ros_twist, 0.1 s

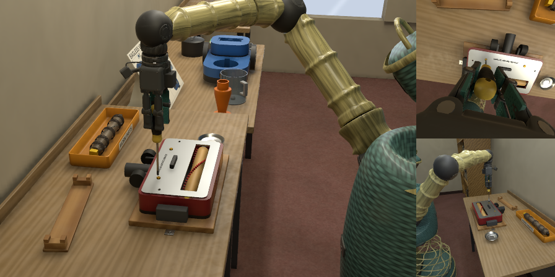R 683 -113 209, 0 0 -100, -15 -99 0, 31. Camera 432 1051 744, 9 -89 -44, -99 -11 2

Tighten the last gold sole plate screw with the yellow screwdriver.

twist: {linear: {x: 0.000, y: 0.001, z: 0.006}, angular: {x: 0.00, y: 0.00, z: 2.00}}
gripper: {position: 0.021}
